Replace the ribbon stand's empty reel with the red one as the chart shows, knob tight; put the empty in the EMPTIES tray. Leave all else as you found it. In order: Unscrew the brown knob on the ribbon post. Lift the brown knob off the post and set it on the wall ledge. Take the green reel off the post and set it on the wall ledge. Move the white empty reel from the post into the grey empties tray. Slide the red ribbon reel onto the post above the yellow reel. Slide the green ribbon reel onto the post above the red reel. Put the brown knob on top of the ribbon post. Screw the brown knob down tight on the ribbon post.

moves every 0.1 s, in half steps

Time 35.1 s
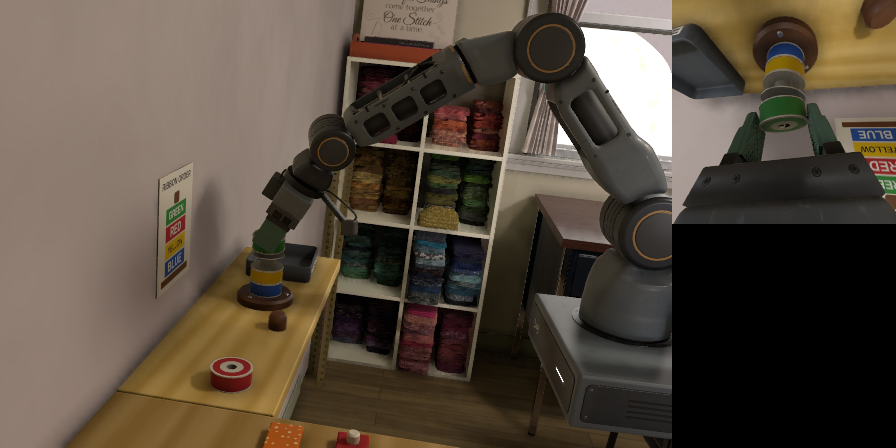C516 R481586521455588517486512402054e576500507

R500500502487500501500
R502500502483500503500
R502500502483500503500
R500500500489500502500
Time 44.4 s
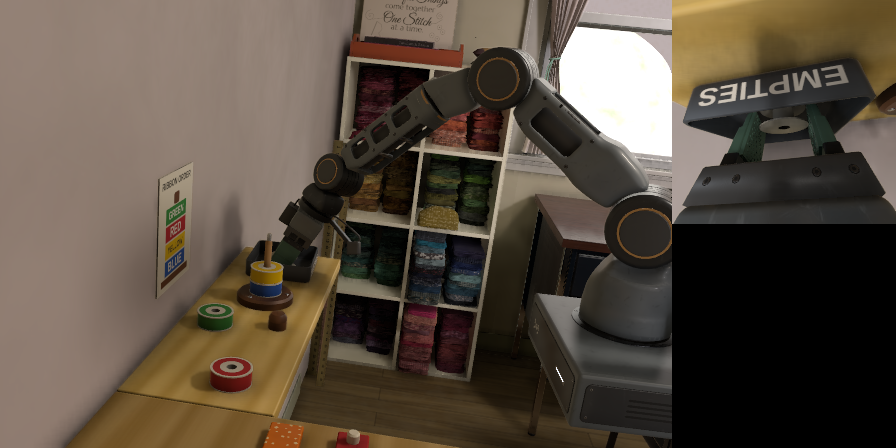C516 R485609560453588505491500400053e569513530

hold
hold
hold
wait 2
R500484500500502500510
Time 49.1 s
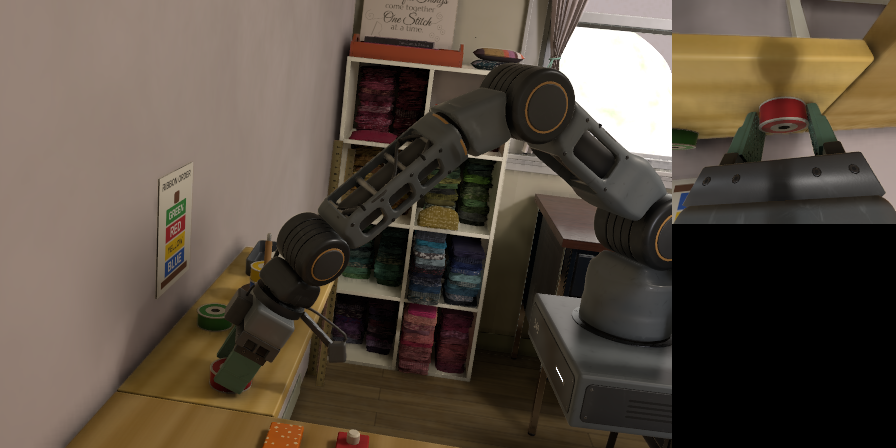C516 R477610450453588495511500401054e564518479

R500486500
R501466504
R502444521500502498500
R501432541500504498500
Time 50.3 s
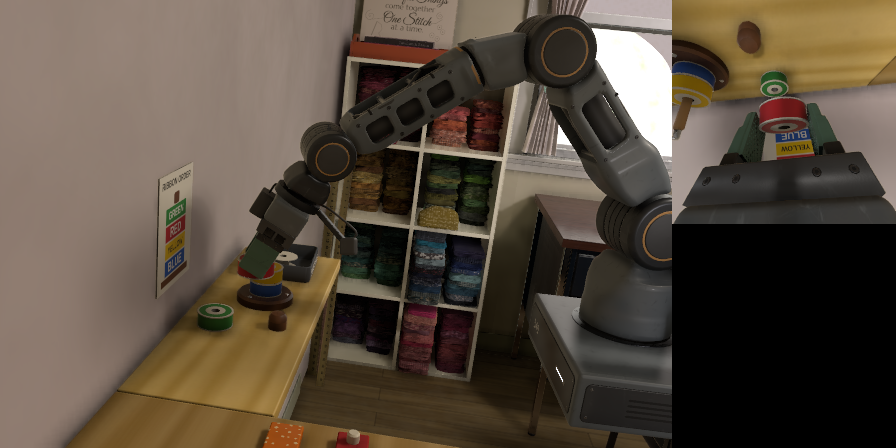C516 R479586488454589501497499400054e576500498

R506468595500510500500
R506466595500510500500
R505466593502510500500
R504472587502508500500
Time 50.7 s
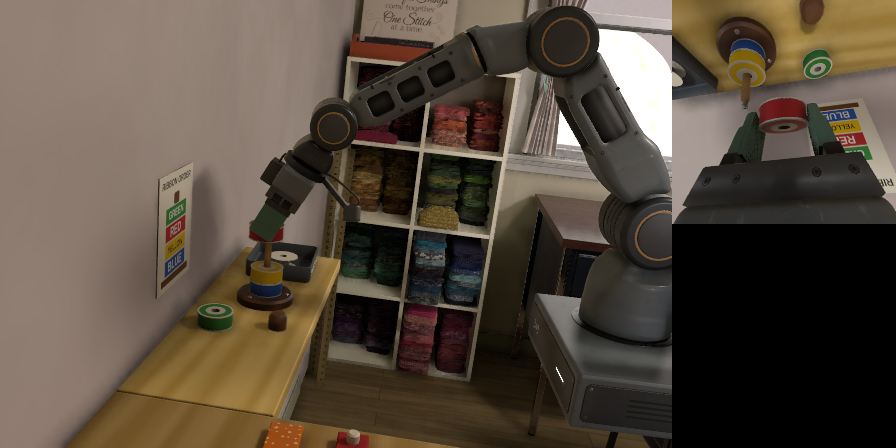C516 R480579509454589504490500400054e580497505

R503490564500506500500
R501508541500504500500
R500516518
R501512506
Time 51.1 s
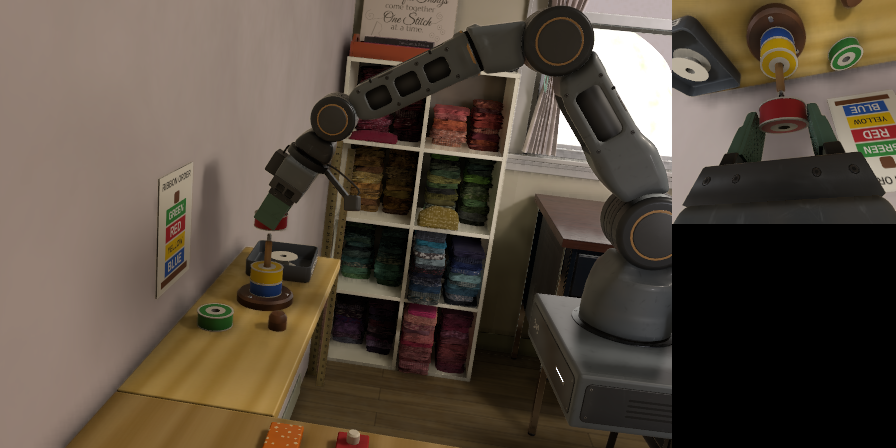C516 R481578521454589506486500401054e580498509

R500506500
hold
hold
hold
R500508500
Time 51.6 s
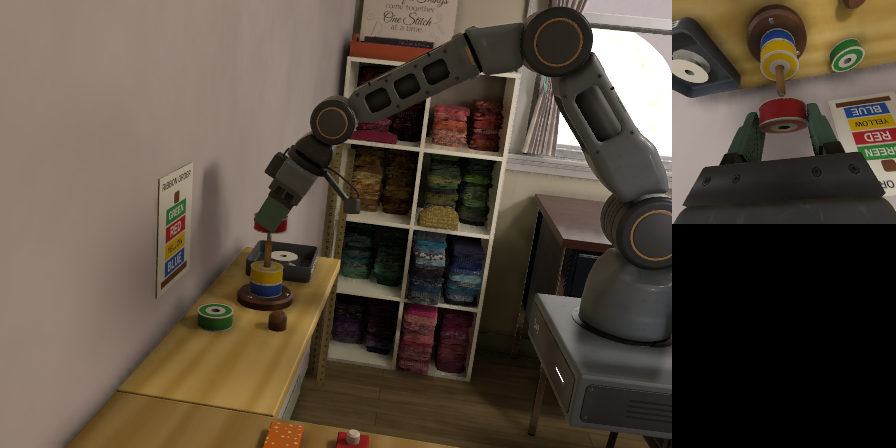C516 R481579521454588506486500401054e579498509

R500516500
R500522500
R500522500
R500526500
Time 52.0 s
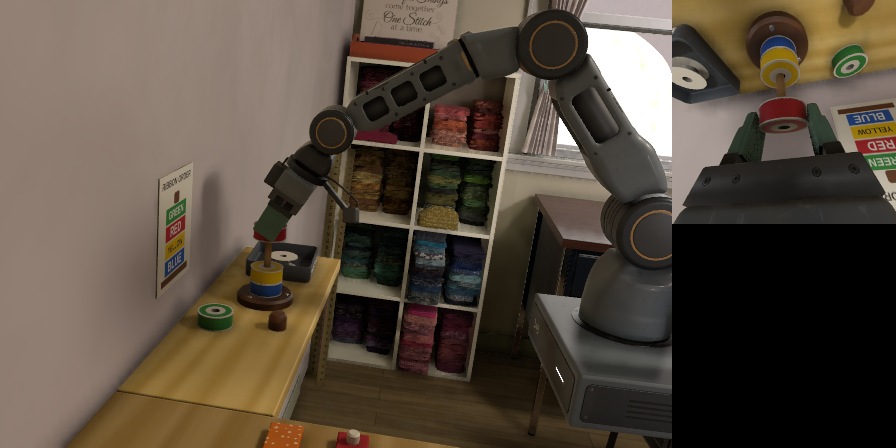C516 R481583521454589506486500401054e578499509

R500534500
R500542500
R500542500
R502534500
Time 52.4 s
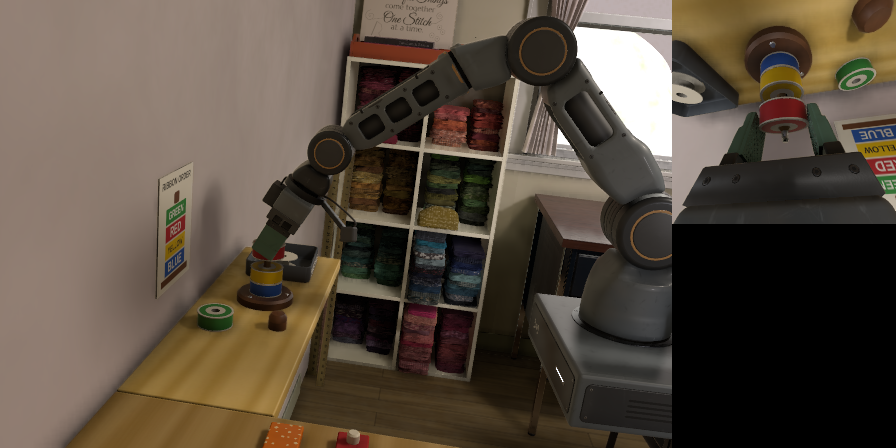C516 R481592521454589506486500401054e574502510

R500524500
R500514500
R500506500500500500511
R500500500
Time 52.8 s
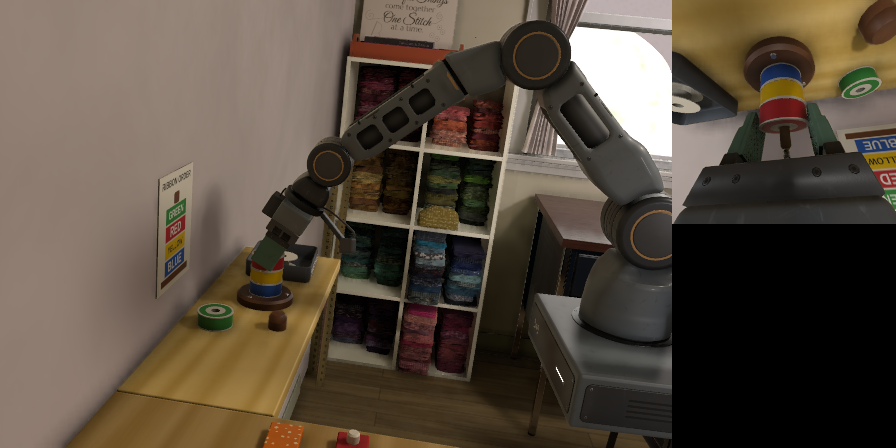C516 R481595521454588507486500401054e573503510

R500498500
hold
hold
hold
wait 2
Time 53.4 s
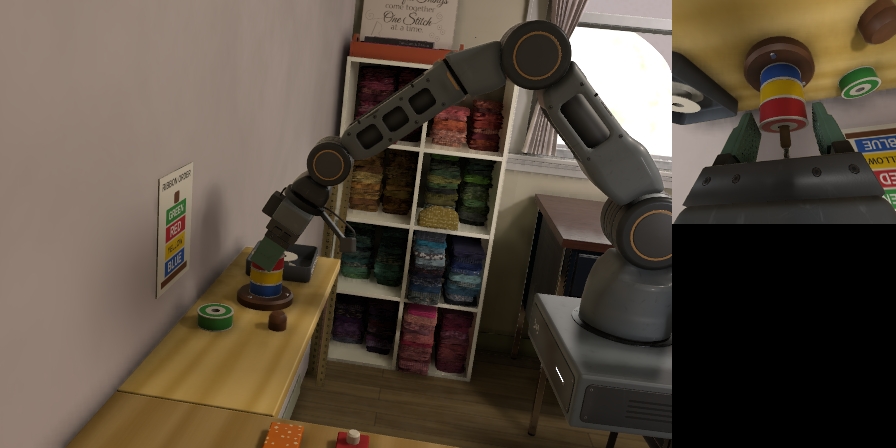C516 R481595521454589507486500401065e573503510

R500482500500500502510
R500460500
R502430500
R498412500
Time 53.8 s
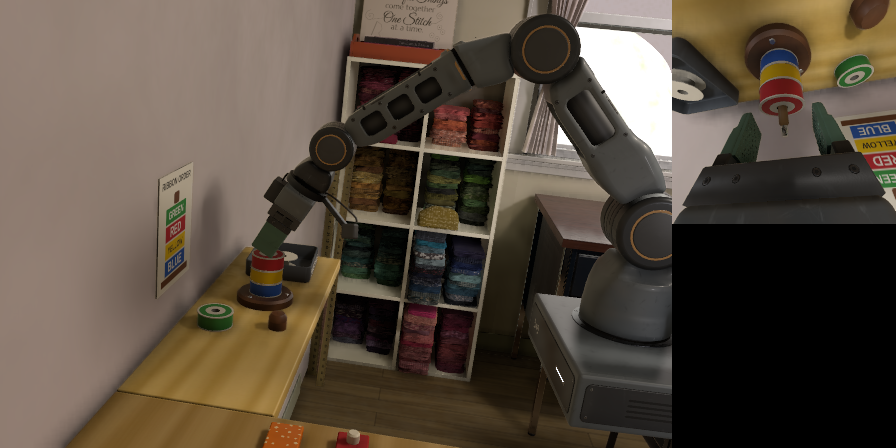C516 R481586521453588506486500401065e577500509

R492418488
R483442472
R470482447
R458516428
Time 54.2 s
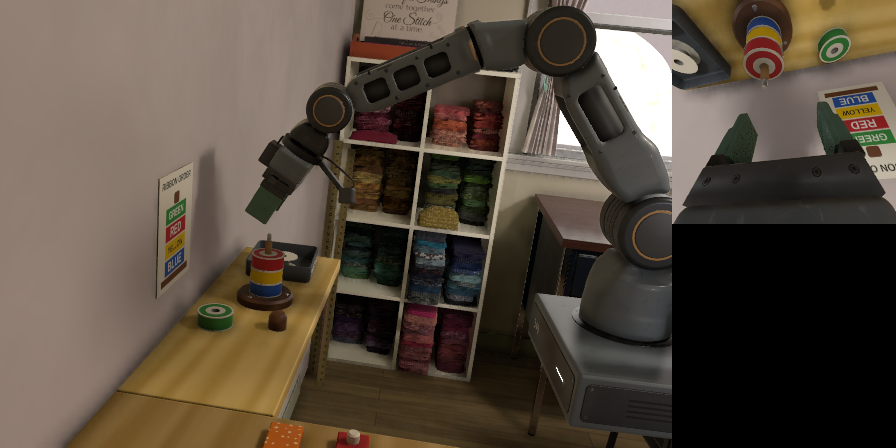C516 R477574515453588506486500401075e579498506

R452538418
R454550421
R461566432500500500500
R469578446
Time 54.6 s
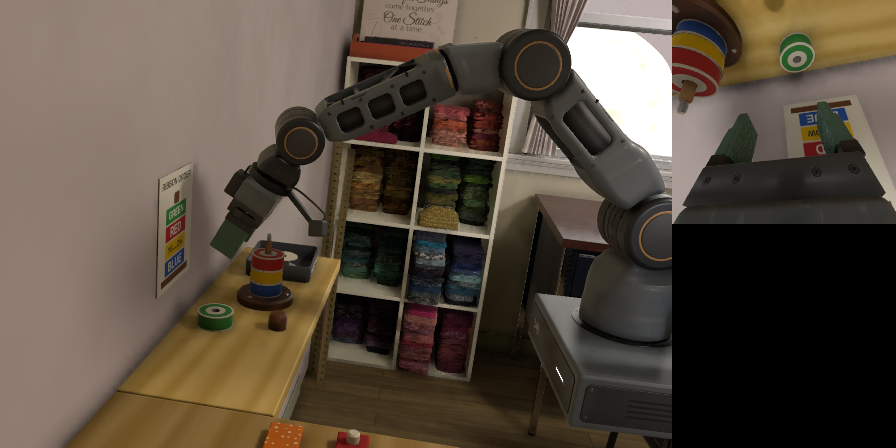C516 R468583500454588507486500401075e568508500

R481582465
R492574482
R497550493
R500526500
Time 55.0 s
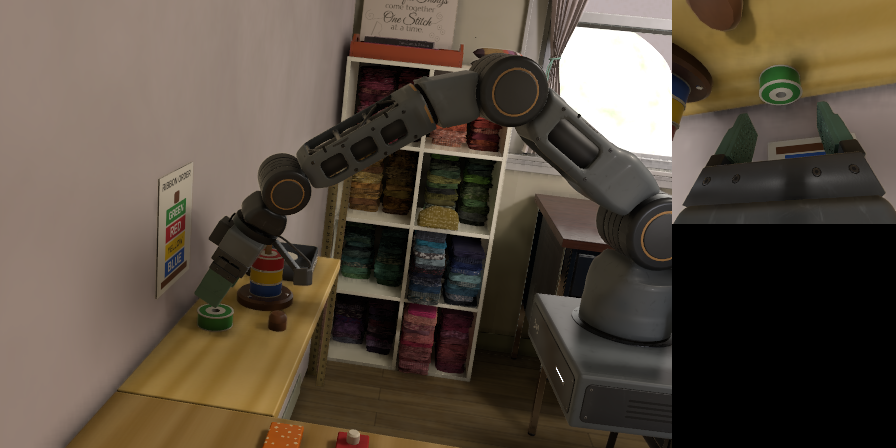C516 R464600493454588507486500401075e561516497

hold
R500502502
hold
R500500500
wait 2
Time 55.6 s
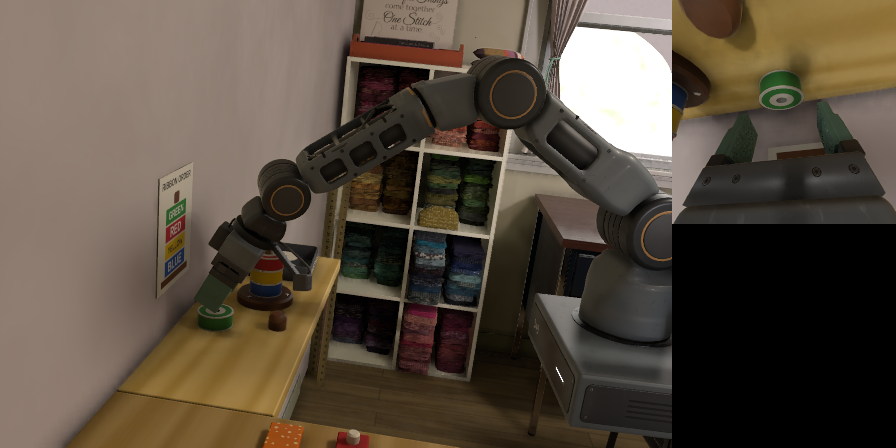C516 R464601493454588507486500401075e561516497

R500510500500500500497
R500520500
R500528500
R500530500
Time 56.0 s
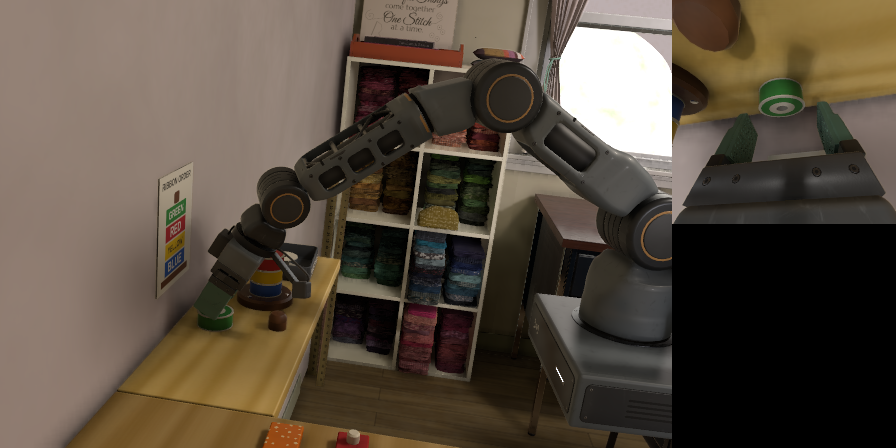C516 R464605493454588507486500401072e560518497

R500528500
R500522500500500500479
R500514500
R500506500
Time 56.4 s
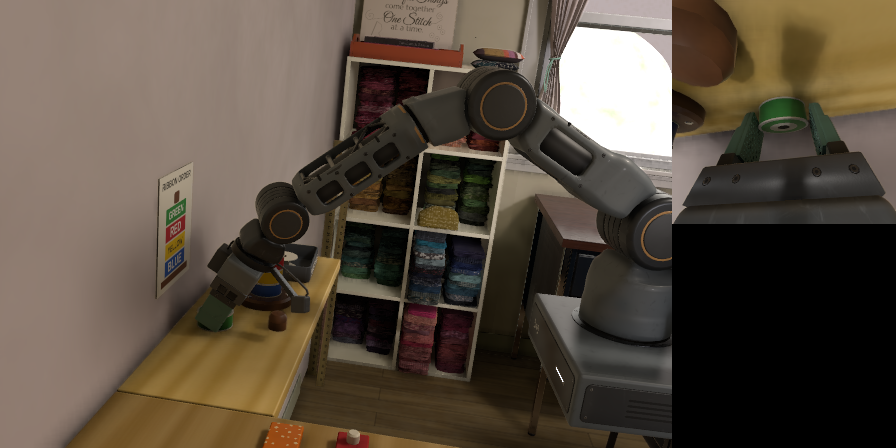C516 R464610493454588507486500401055e558520497

hold
hold
R500484500
R502462502
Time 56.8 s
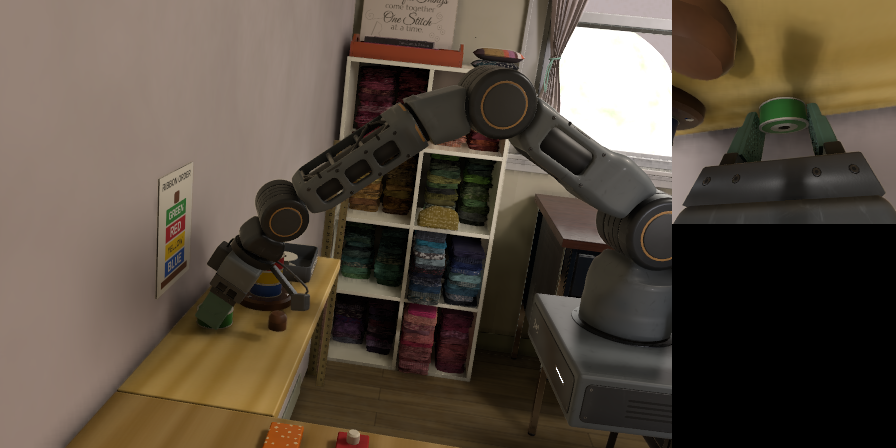C516 R464609493454588507486500401054e559520497

R505434507
R509414516
R518408530
R525414544
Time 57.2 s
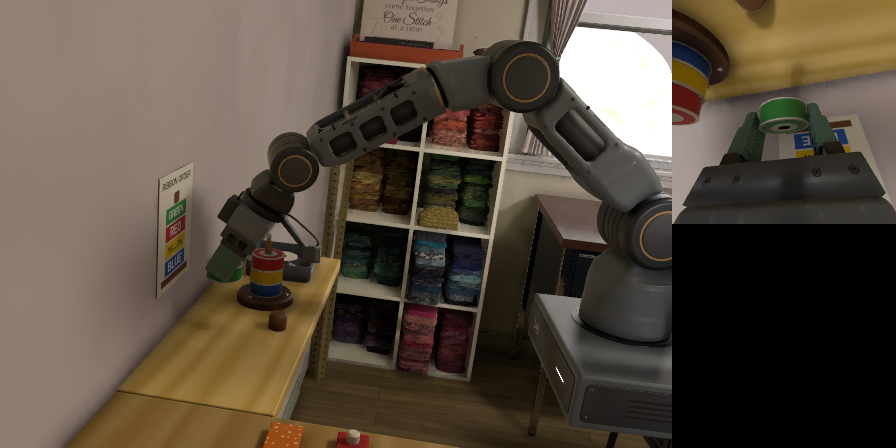C516 R467589498453588507486500401054e565510499

R534428560
R540442572
R545454577
R545466577
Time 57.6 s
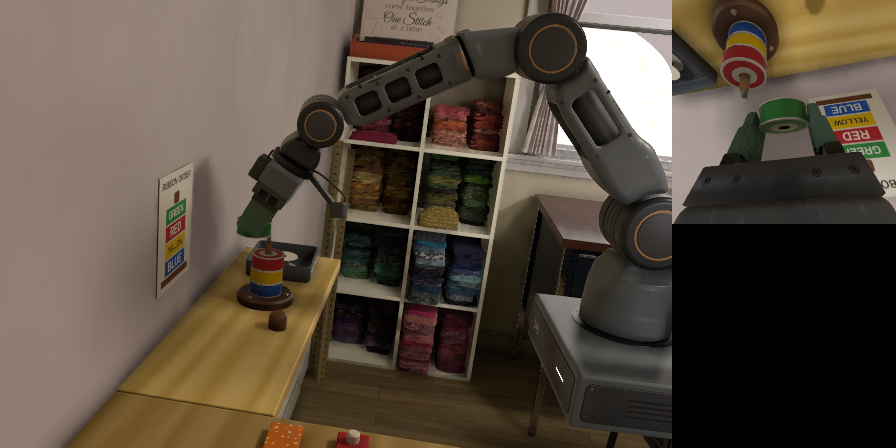C516 R477577514453588506486500401054e576500505

R536488561
R522506540
R510514519
R503512505
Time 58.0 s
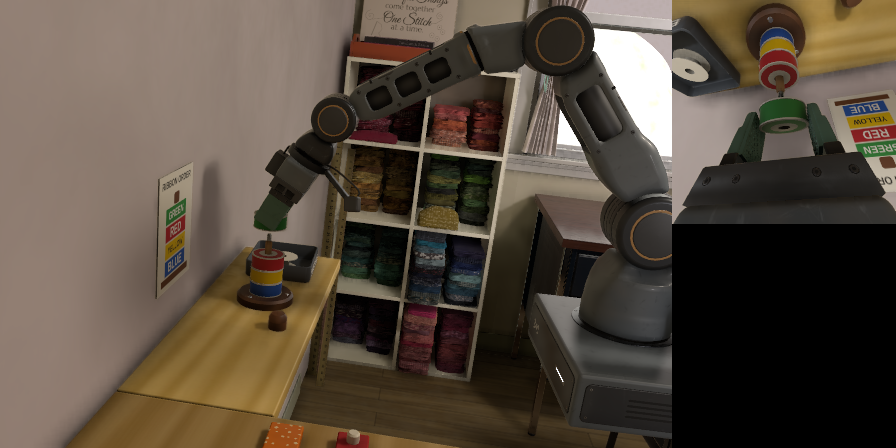C516 R481578521454588506486500401054e580497509

R500508500
hold
hold
R500500500
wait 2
R500506502
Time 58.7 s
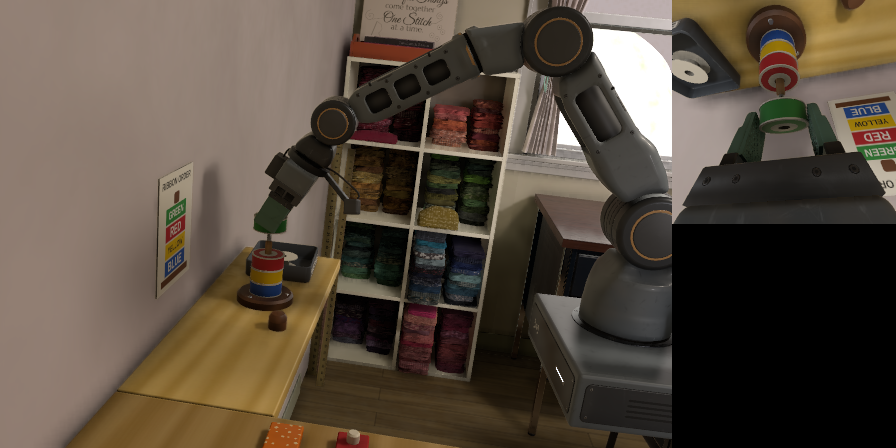C516 R481579521454588506486500401054e579498509

R502514502
R502520500
R500522500
R500528500
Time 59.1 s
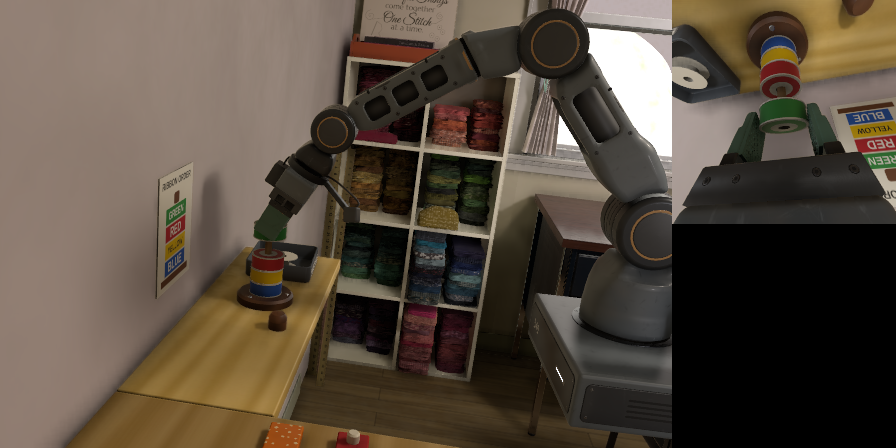C516 R481583521454588506486500401054e578499509

R500530500
R500528500
R500522500
R500512500
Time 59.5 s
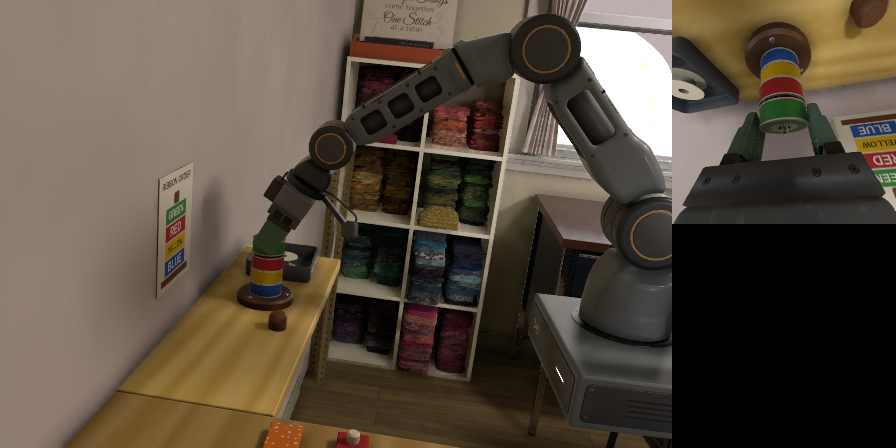C516 R481589521454588507486500401054e576501509

R500504500500500500511
hold
R500498500
hold
hold
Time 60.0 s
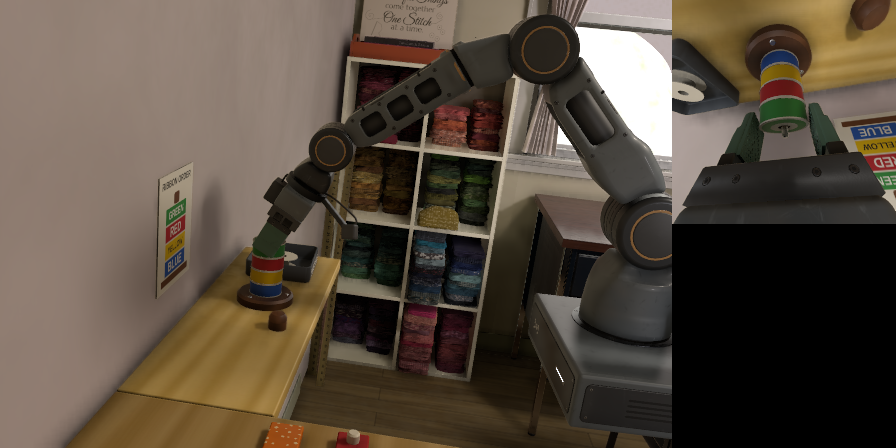C516 R481589521454588507486500401062e575501509

hold
hold
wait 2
R500482500
R500464498
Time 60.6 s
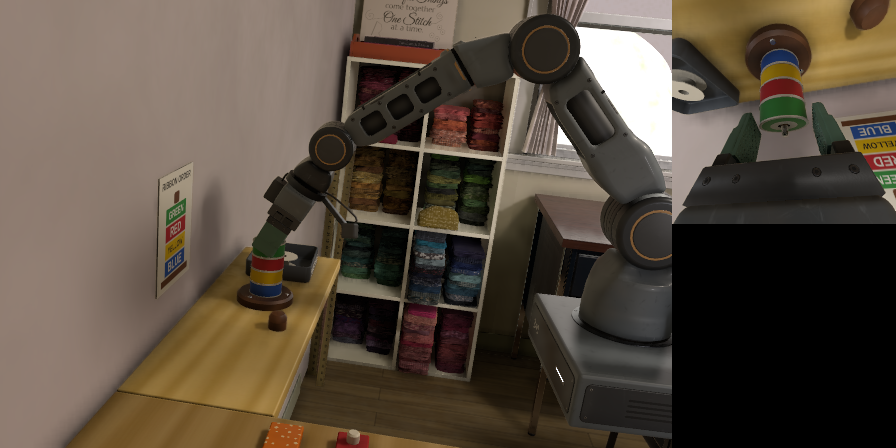C516 R481588521454588507486500401065e576500509

R504450489504492493500
R507452475509480486483
R514478454514462474500
R519510439516448465500
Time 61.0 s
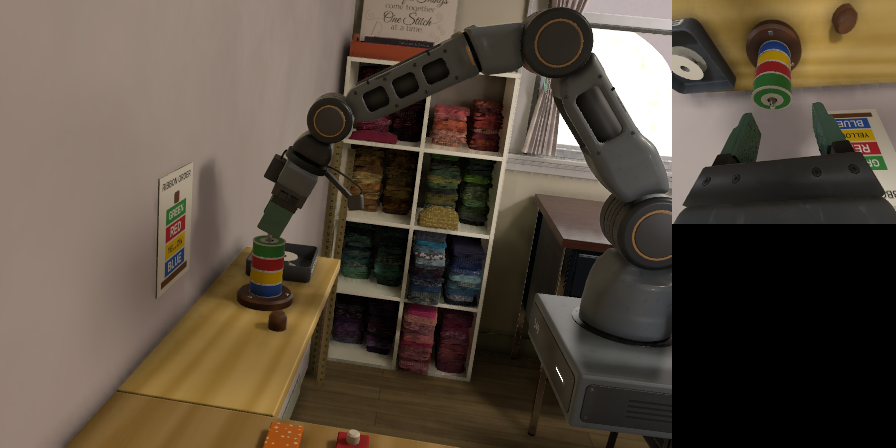C516 R483579515463593505502507400065e578498507

R519528430512440462500
R521536429508438461500
R522552433506442462500
R519568441503448468500
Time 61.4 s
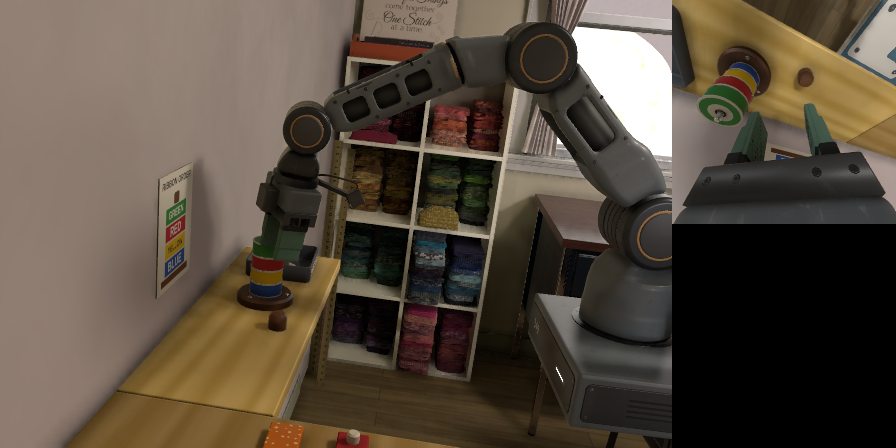C516 R488587500489599502548507413048e571505502

R511578459498464479500
R506574481498482489500
R504552493499492496500
R500526498
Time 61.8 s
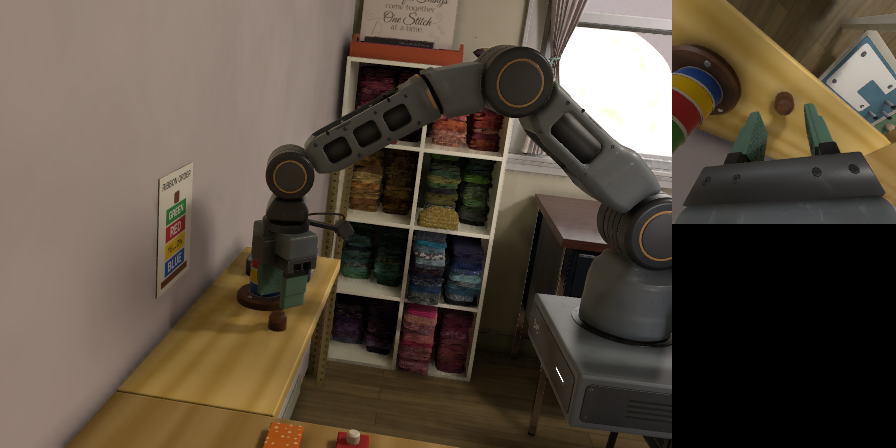C516 R489602494500600500564500423048e564513499

hold
hold
R500500500
hold
hold
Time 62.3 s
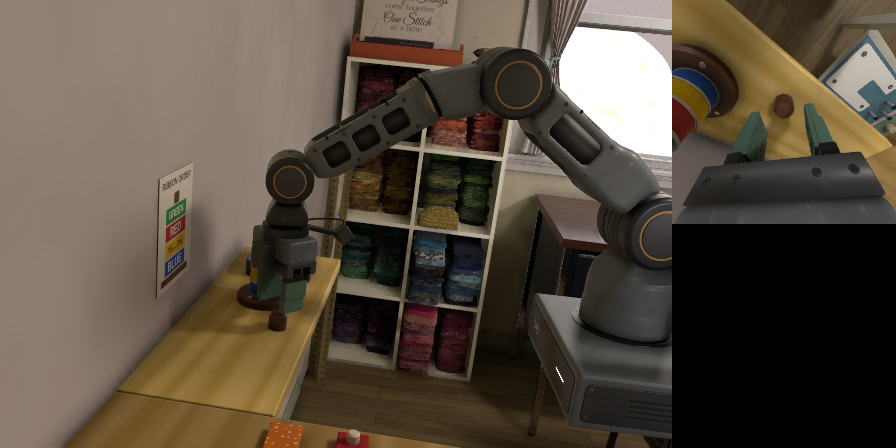C516 R489603494500600500564500423048e563513499

R500502500500492500497
R500506500500482500500
R500508500500476500500
R500512500500472500500
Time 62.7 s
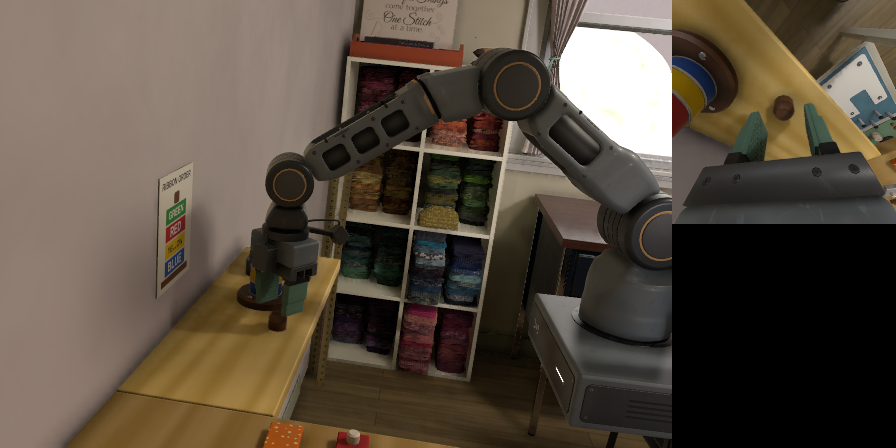C516 R489605494500600500574500433045e563513499

R500522500500478500500
R500530500500488500500
R500530500
R500526500500500500478
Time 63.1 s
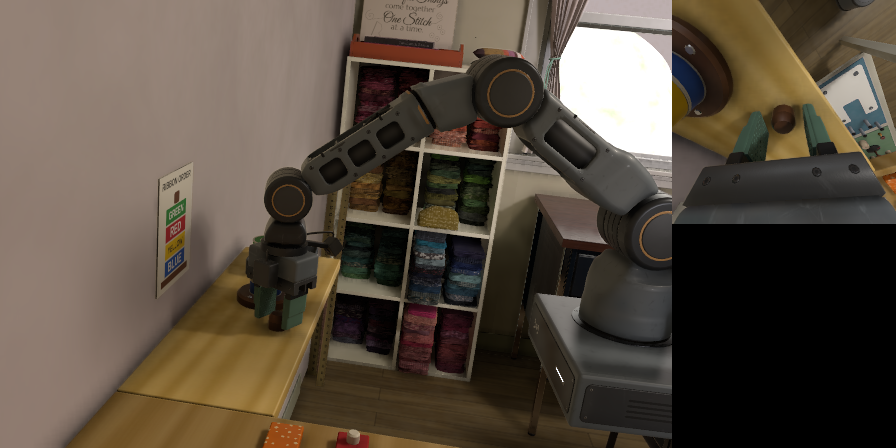C516 R489611494500600500580500440040e561516499

R500516500
R500506500
hold
hold
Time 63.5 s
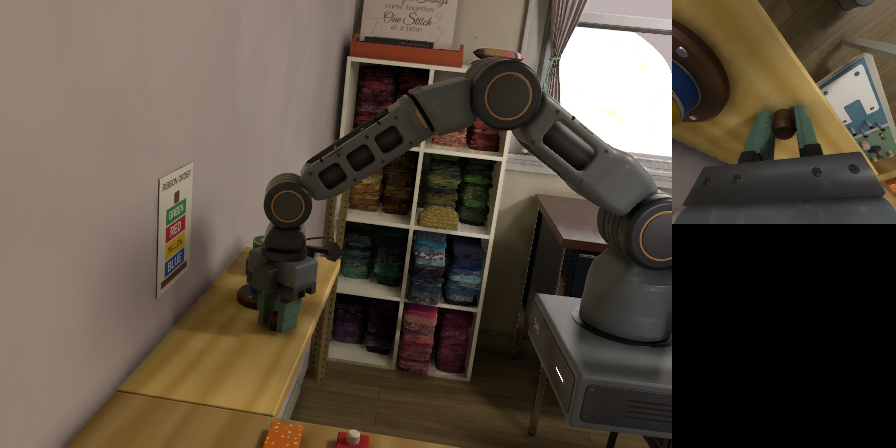C516 R489612494500600500580500440027e560517499

R500482500
R500460502500498500500
R498428508500488500500
R496406518500474500500
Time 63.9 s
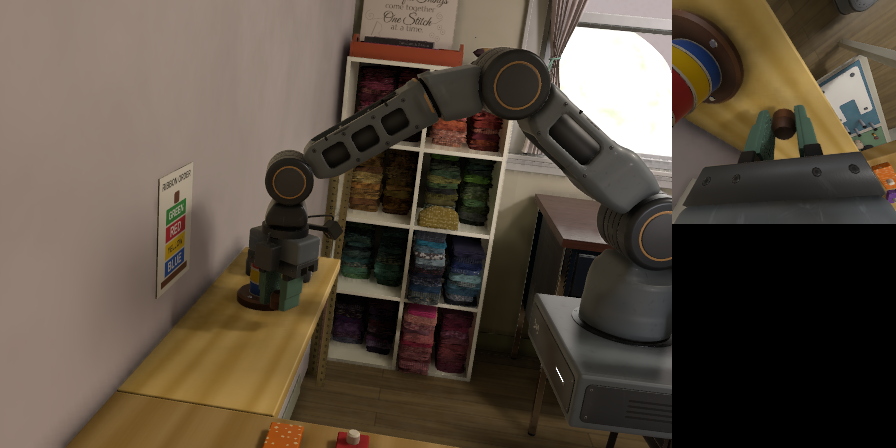C516 R489601495500600500583500445027e563513500

R491402531500448500500
R486412544500424498500
R482434554500412498500
R484454556500406500500
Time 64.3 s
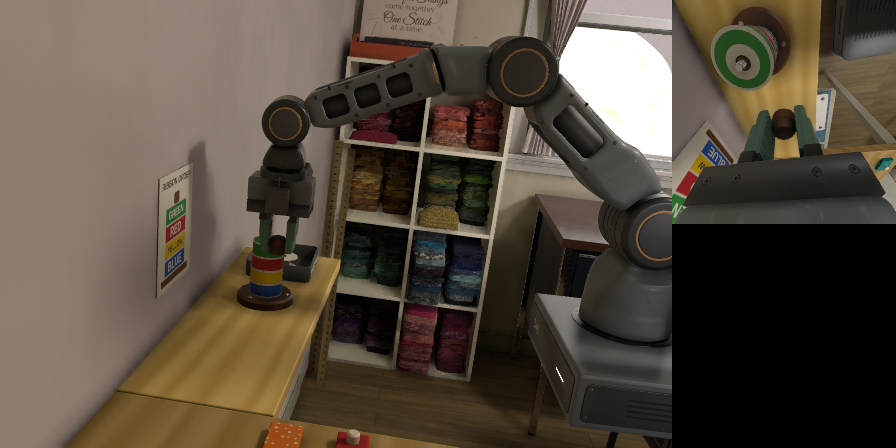C516 R486583505500600499600500500027e567509504

R484468558502402500500
R484476558502400500500
R484482554500404500500
R485488550500414500500
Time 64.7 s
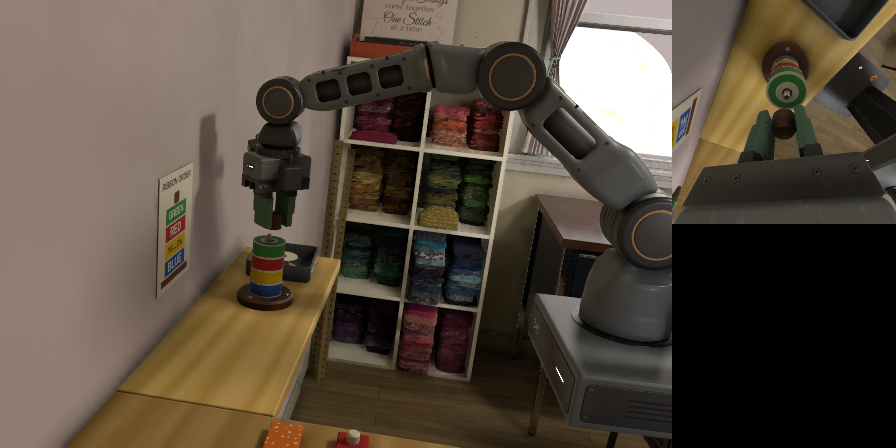C516 R482578518500600499574500567027e565511509

R491504533502444500500
R497520516502472500500
R499518504500490500500
R500508502
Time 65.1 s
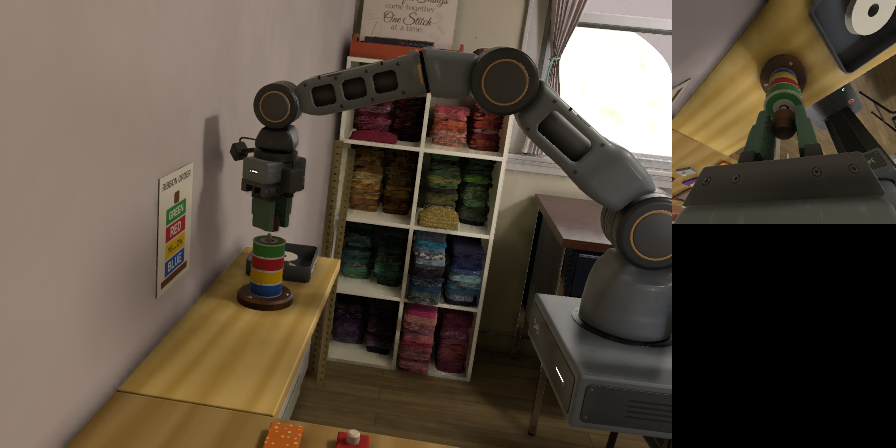C516 R482581521500600500560500580027e564513511

R500504500
hold
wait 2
R500502500
R500504500
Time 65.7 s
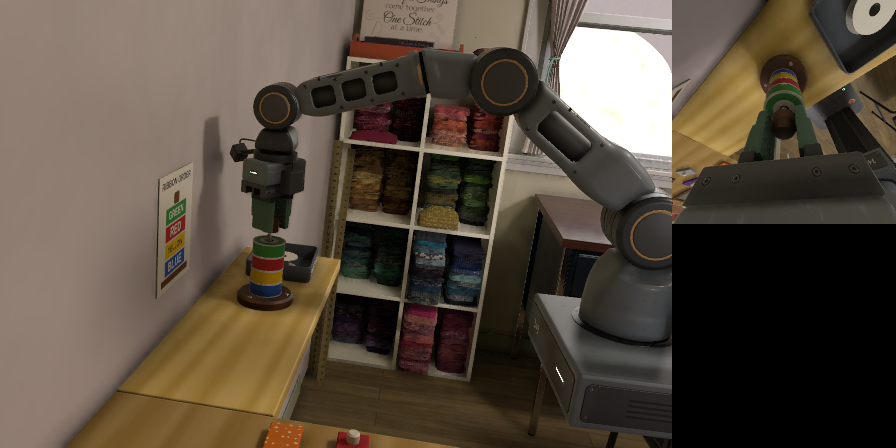C516 R482581521500600500560500580027e563513511

R500506500
R500508500
R500510500
R500510500
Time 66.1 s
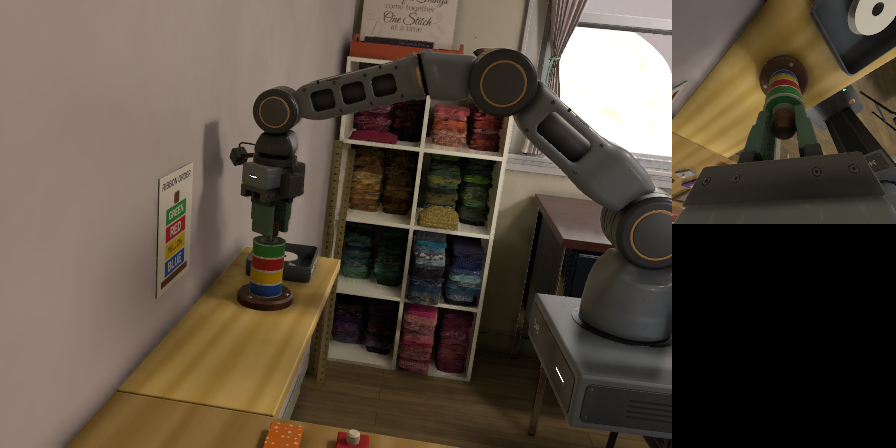C516 R482583521500600500560500580027e563514511

R500510500
R500508500500508500500
R500504500500548500500
R500500500500592500500
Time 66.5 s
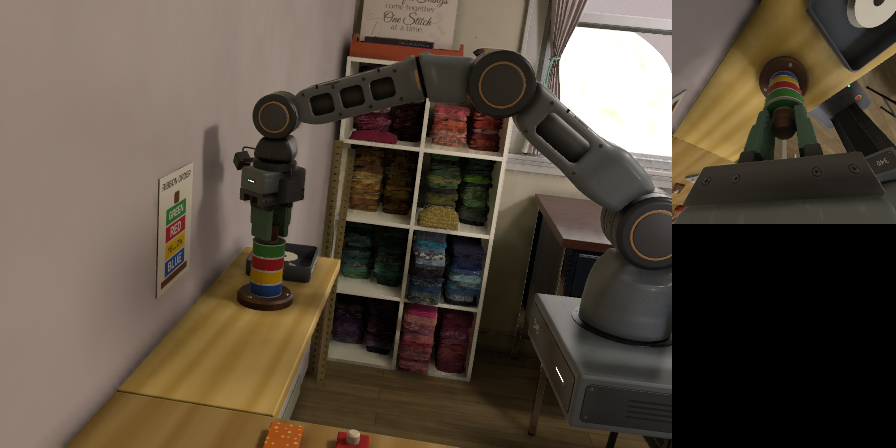C516 R482585521500600500572500570027e563514511

R500500500500612500500
R500500500500614500500
R500500500500616502500
R500502500500616502500
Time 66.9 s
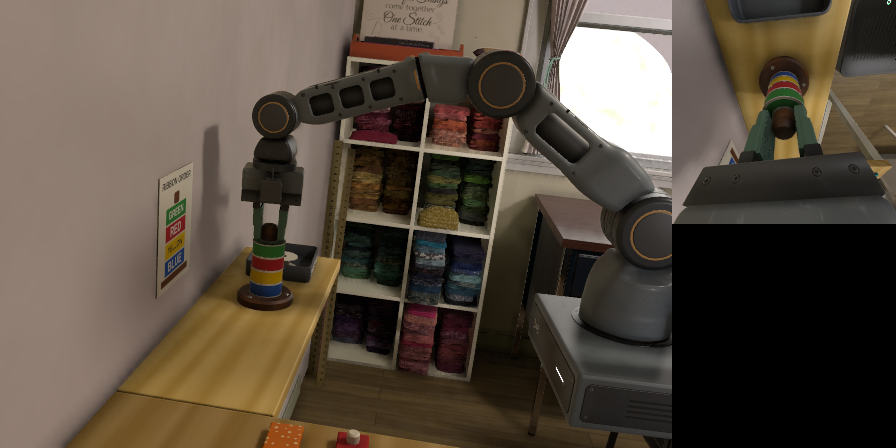C516 R482585521500600500600500491027e563514511

R500502500500618502500
R500502500500618502500
R500502500500618502500
R500502500500618502500
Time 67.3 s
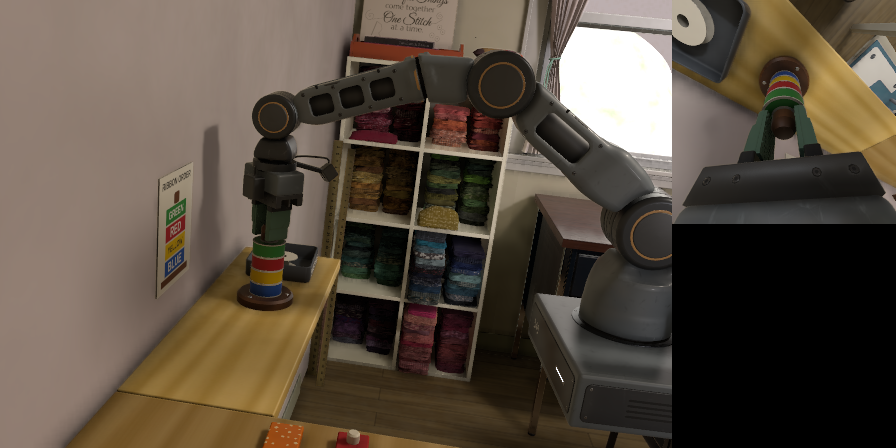C516 R481585521500600500555500416027e563514511

R500500500500618502500
R500500500500616500500
R500500500500618500500
R500500500500616502500
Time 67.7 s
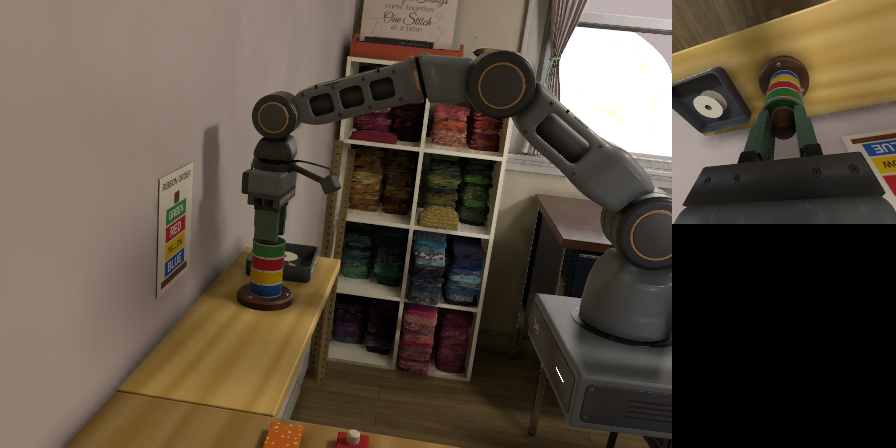C516 R481585521500600500469500405027e563514511

R500500500500616502500
R500500500500618502500
R500500500500618502500
R500500500500618502500
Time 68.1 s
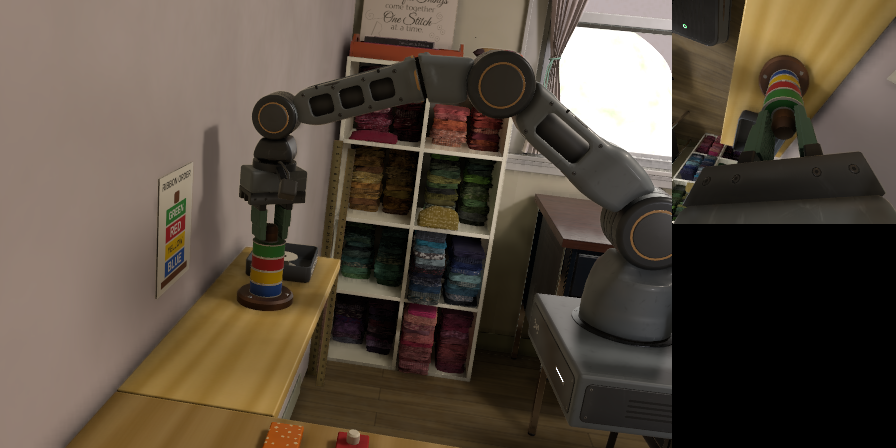C516 R482585521500600500411500454027e563514511

R500500500500618502500
R500500500500616502500
R500500500500618502500
R500500500500608502500
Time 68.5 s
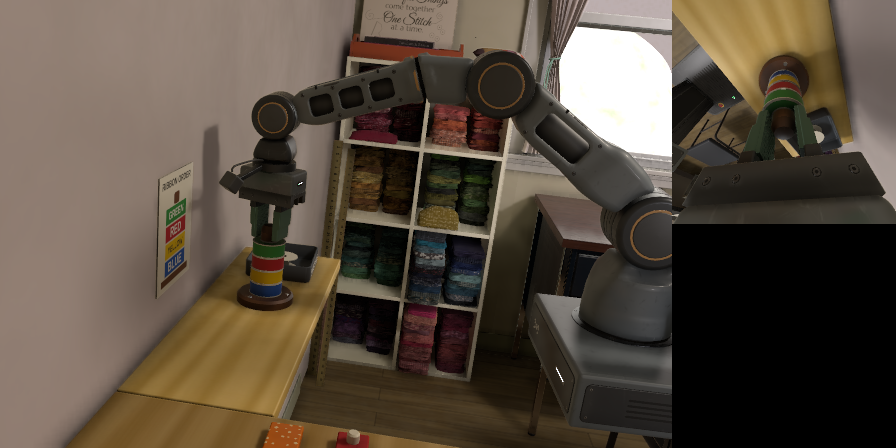C516 R482585521501600500413501550027e563515511

R500500500500566502500
R500500500500524502500
hold
hold
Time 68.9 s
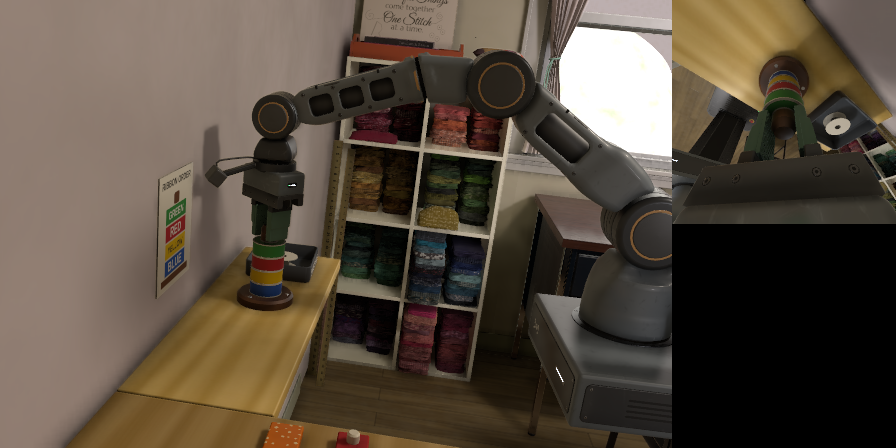C516 R482585521500600500432501574027e563514511

R500500500502496500510
R500500500502486500508
R500500500500450500500
R500500500500412500500
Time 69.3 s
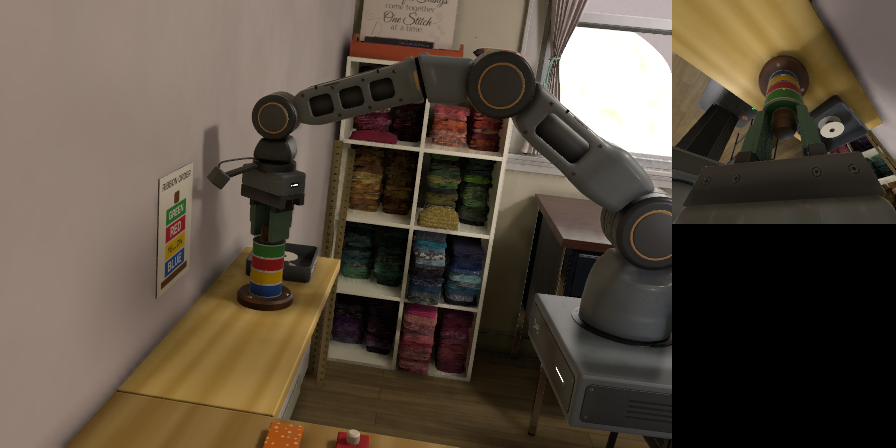C516 R482585521501600500421501561035e563514511

R498500502500392500500
R500500500500384500500
R500500500500382500500
R500500500500384500500
